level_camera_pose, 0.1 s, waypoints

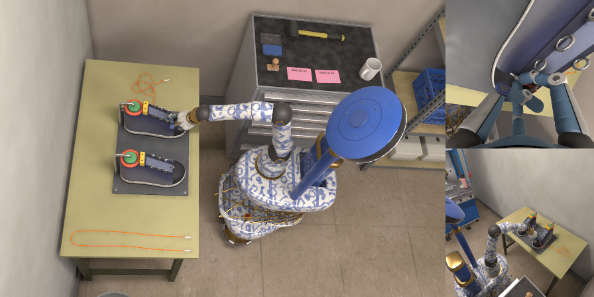R 88 1868 1025, -45 87 23, -3 -27 96, 13, tips 0 28 101, 9 2 135, -6 -1 135. Base. Camera 1962, 15 89 44, 99 -17 0
R522967506455587523497473596013t500500500i500500500m500500500 B500500500

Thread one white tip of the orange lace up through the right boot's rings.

R526966497457588522488471595010i490499496m514498489 B500499500
